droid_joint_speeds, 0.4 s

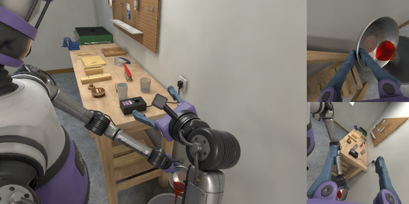R joints 43 34 -11 121 -64 73 -49, 383 -109 1293, -5 99 -13, 91 9 40, 100. L joints 39 1 -66 48 -5 -50 -131, 624 63 723, 67 8 -74, -20 -94 -29, 4. Torso joints 312. Camera 197 -474 1550, 38 76 -52, 91 -42 4

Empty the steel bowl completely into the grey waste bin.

[0.00, 0.00, 0.00, 0.00, 0.00, 0.00, 0.00, 0.00, -0.07, 0.03, -0.26, 0.14, -0.64, 0.01, 0.27, 1.00, 0.000]
